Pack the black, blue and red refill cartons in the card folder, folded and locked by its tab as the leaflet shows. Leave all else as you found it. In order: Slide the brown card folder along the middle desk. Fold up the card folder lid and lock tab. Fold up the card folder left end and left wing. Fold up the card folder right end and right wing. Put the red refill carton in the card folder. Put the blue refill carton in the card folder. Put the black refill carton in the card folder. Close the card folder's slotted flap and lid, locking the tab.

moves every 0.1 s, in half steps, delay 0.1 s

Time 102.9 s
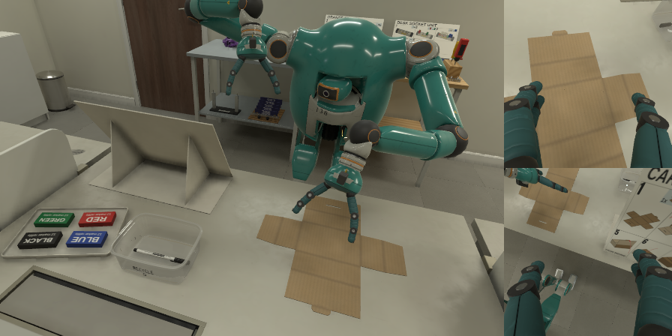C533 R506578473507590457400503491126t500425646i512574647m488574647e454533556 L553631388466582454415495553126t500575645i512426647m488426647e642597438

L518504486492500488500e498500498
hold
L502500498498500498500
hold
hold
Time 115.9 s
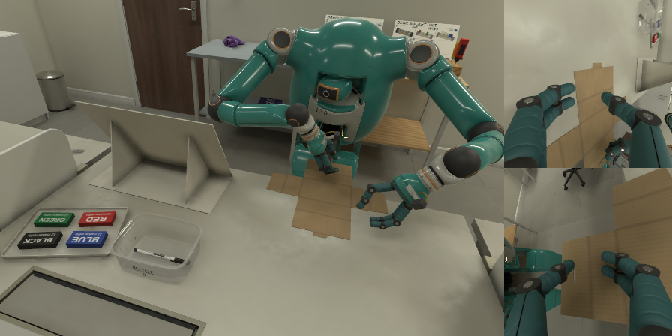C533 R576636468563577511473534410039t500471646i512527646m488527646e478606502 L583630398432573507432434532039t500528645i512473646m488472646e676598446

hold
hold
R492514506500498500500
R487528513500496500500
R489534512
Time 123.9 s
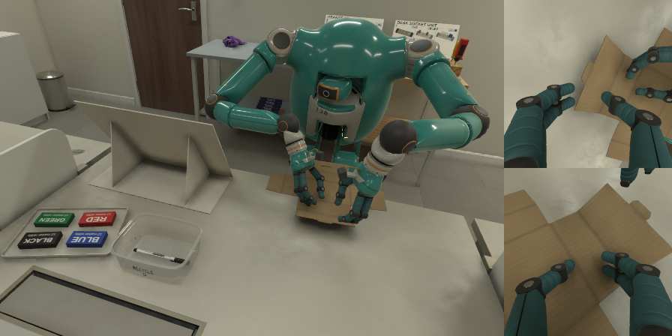C533 R556644431539576448429489430039t500472646i512527646m488528647e474607508 L565628399475596510490487599038t500528645i512473646m488473646e644581432

Rt500499500 L472506508488530483500
L472506508489530483500
L473504508489530483500
Rt500499500 L473506510489530483500
L473506510488528483500
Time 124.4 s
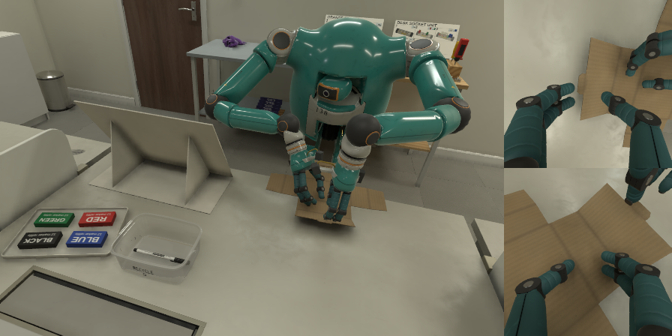C533 R556644431539576448429488430039t500471645i512527646m488528647e474606508 L558629401493600505517497599038t500528645i512473646m488473646e630576431

L480504506491520488500
Rt500499500
Rt500499500 L500502500
hold
Rt500499500
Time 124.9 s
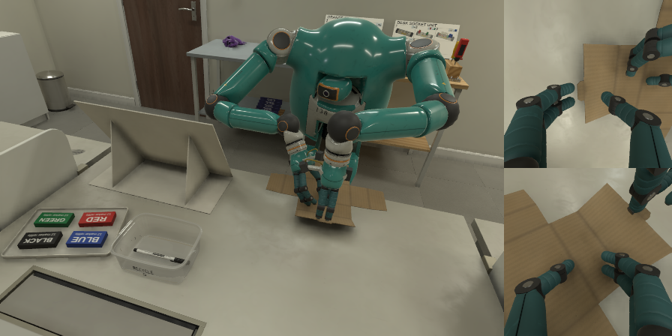C533 R556644431539576448429488430040t500471645i512527646m488528647e474607508 L555630402500600500528500596038t500528645i512473646m488473646e623574433

Rm500500499
L500508498
L502530492500498500500
Rm500499500 L503548488500496500500
L501548494500496502500
Rm500499501 L502536502498498502500
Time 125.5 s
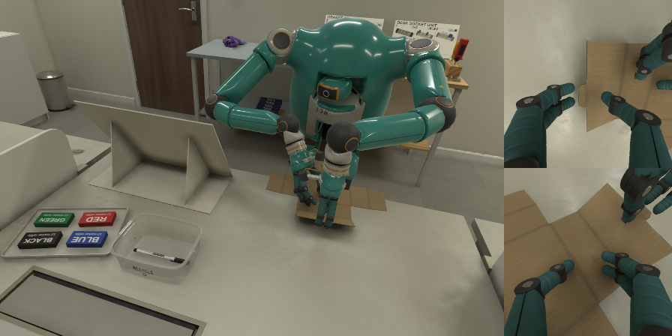C533 R556644431539576448429489430040t500471645i512527646m488528646e474607508 L555637400500600500526500596038t500528645i512473646m488473646e622576433

Rt500499501 L503528507496500501500
L503522507496500501500
L501518506496500501500e508518502
L501516506t500501501m500499501
L501518506498500502500t500502501
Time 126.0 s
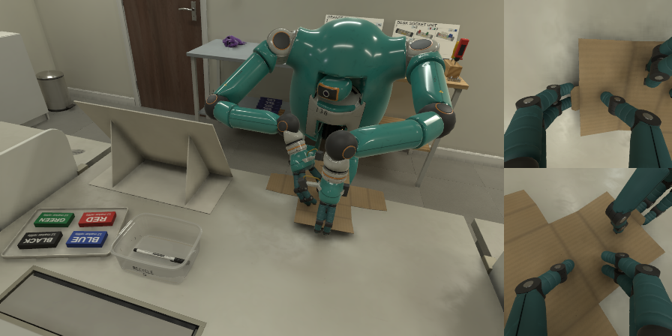C533 R556644431539576448429489430040t500471646i512527646m488528647e474607508 L556643402499600497526503597037t500526644i512472647m488472646e624581434

L501516506t500504502
L502512509498500502500m500501500
L502508509494500501500t500506502
L502506511487500503500t500508502i500502500
L503504513482500506500t500509502
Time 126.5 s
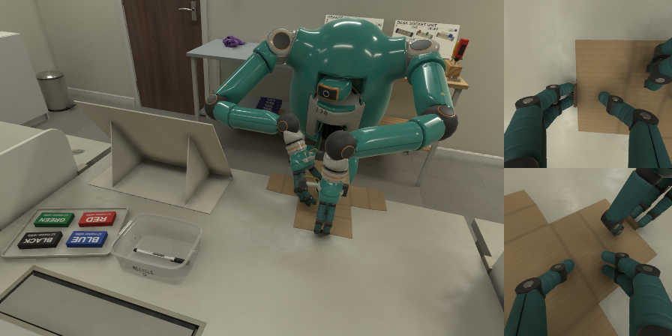C533 R556644431539576448429489430040t500471646i512527646m488528647e474607508 L556644403498600492526508596036t500524644i512471647m488471647e626582434

L503502515485500505500t500510502
L504504517489500504500t500511502i500502499
L505506515t500511502i500502499m500501499
L505508513504500499500
L504510509513500495500t500510502i500501500m500502499
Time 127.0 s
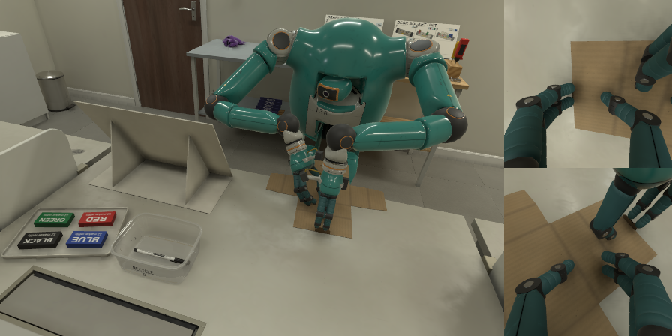C533 R556644431539576448429489430040t500471646i512527646m488528647e474607508 L557643406495598483525518595039t500528645i512473646m488471646e632583433

Rt500500499 L503512507520500494500
L502514502524500493500
L502514500525500491500m500500501
Lt500507502i500500501
Rt500500501 L500506500504500499500
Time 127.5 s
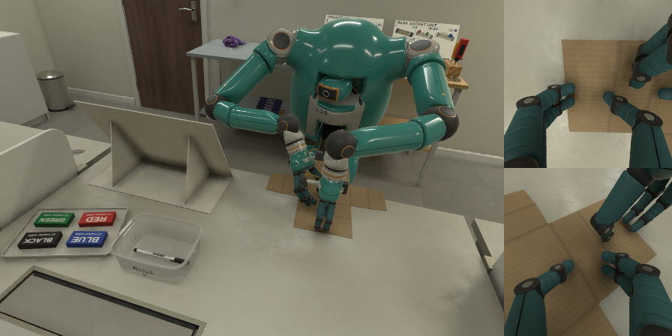C533 R556644431539576448429488430040t500471645i512527646m488528647e474607508 L557644407500600500526500597044t500534646i512473646m488473646e627582434

L500494500t500498500i500499501
L501482496t500496499
L501472488504500499500t500494499i500499500
L504468481507500497500t500495499
L508470475513500495500
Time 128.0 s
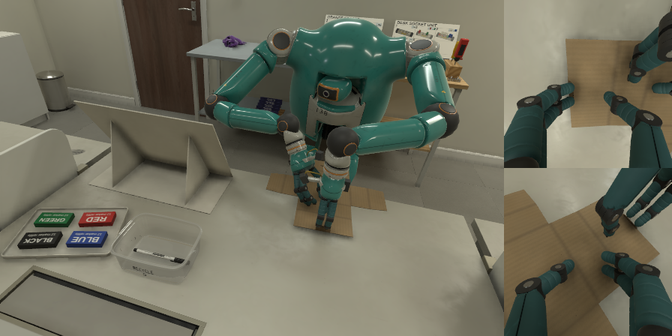C533 R556644431539576448429489430039t500471646i512527646m488528647e474607508 L557640405500600502526498597042t500531646i512472647m488472647e626580433

L512476476515500495500
Rm500499500 L505486487
hold
hold
Rt500500499
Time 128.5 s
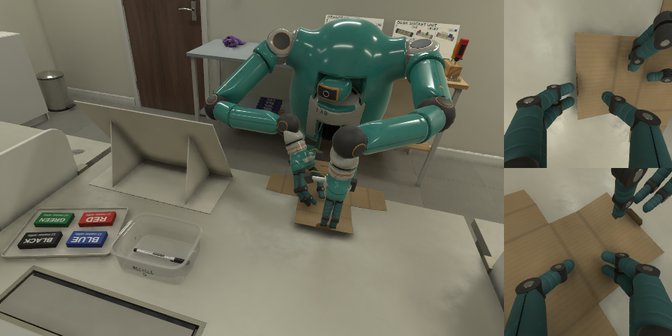C533 R556644431539576448429489430039t500471646i512527646m488528647e474607508 L559635402502599510526490596040t500529646i512472647m488472647e622576433

Rm500500499
L500500498
L512506492505498497500
L528514484511496496500
Ri500499500 L535522481513496497500
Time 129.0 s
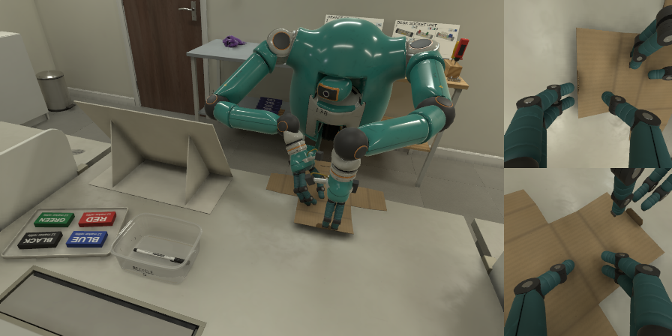C533 R556644431539576448429489430039t500471645i512527646m488528646e474607508 L561636401503599512524487596040t500529646i512472647m488472647e622576433

Rt500504500i500497500m500497500 L532526485513498497500
Rt500508499i500494499m500494500 L527530492509500498500
Rt500508498i500494499m500493499 L521532499507500497500
Rt500496501i500503501m500500501 L514524509
Rm500502501 L510508521
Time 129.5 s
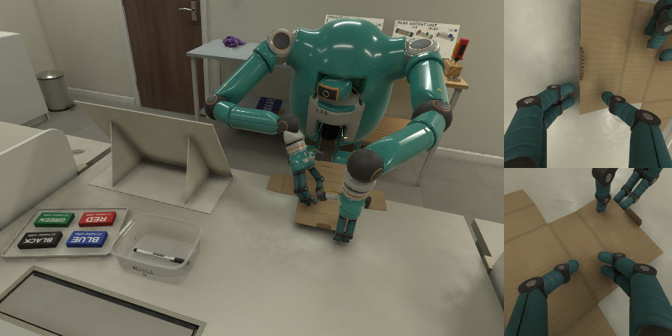C533 R556644431539576448429488430029t500478644i512522645m488526646e474607508 L568643398505597522523478595040t500529646i512472647m488473647e621579434

L510500529498500502500m500499500
L509492533495500503500
Ri500501500m500502501 L508482537491500502500
L508476539487500503500
Rm500503501 L509476543485498505500e554506498
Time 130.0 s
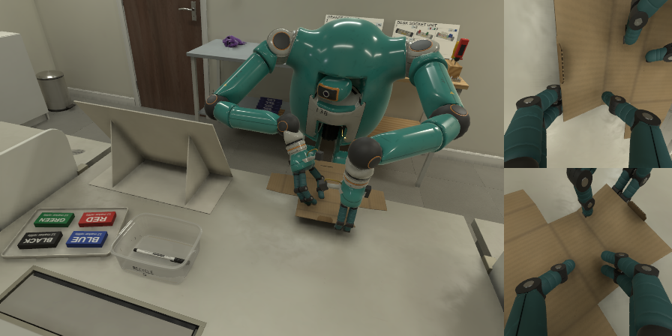C533 R556644431539576448429489430038t500472645i512527647m488527646e474607508 L570641407504599516523484596040t500529646i512472647m488472647e632581432

Rt500498500 L512476546483498504500
L514482548485500505500i500501500m500501500
L512488548487500505500
L506494534493500503500i500502499
L503498513
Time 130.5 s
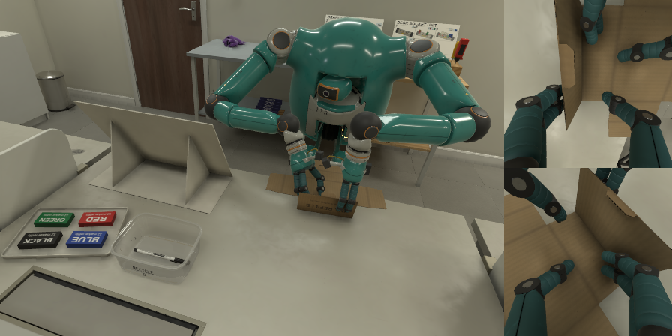C533 R556644431539576448429489430039t500471645i512527647m488527646e474606508 L573636418500600500523500597041t500529646i512471647m488471647e646582432

Rt500499501m500504502 L506504481
L516508448500500500500i500502499m500502499
L545504445m500501500
Rm500505501 L580498463i500502500
L589496496500494510500i500501500m500499500
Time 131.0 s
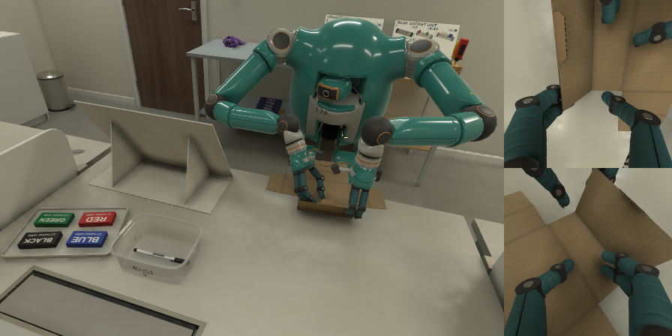C533 R556644431539576448429489430040t500471646i512527647m488526647e474606508 L580637411500600500523500597040t500529646i512473646m488473647e650581432

L574496525499486522500
Rt500500499m500505501 L562496543498482528500i500499501
L556496550499480531500
L555496554499480533500i500499500
L555498556499480533500
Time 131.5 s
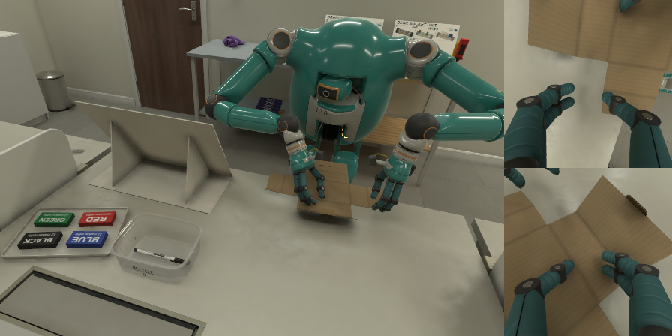C533 R556644431539576448429489430040t500471645i512527647m488528647e474606508 L598636419478597497508505600040t500529646i512472647m488472646e680580441

R498494500 L553500555499480533500
R498478500 L553502555501480533500
R516466500503494503500m500501500 L553504557501482533500
R538466505506484508500m500498499 L550508559499482531500
R558478505511476513500m500497499 L548516558499480533500
